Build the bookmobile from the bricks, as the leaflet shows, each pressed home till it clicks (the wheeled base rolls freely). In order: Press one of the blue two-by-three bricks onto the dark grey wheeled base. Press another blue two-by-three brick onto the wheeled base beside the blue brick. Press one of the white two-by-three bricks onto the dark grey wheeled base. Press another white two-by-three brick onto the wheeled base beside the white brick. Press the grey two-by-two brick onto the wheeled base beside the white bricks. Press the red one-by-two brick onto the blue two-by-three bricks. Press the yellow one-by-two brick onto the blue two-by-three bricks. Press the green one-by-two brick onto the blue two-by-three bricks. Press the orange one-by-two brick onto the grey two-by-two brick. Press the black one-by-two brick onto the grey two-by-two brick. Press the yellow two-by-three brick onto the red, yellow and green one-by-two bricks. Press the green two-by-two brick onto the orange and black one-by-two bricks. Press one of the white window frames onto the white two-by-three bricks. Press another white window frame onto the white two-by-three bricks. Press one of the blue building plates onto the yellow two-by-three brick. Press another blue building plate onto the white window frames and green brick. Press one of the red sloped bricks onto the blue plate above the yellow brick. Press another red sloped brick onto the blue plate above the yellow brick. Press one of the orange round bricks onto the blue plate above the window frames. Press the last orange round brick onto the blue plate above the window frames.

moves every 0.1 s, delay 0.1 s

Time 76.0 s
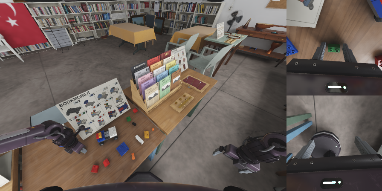C546 R609659271500600499577500436110e625547213 L396680294500600500589500454046e367561247 E500546

hold
hold
L500499499500500500460
hold
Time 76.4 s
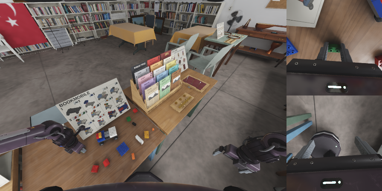C546 R609659271500600499577500436110e625547213 L396680294500600500589500454031e367561247 E500546

hold
L500496500
L500490500
L502481501500503500500
L505472502500510500500
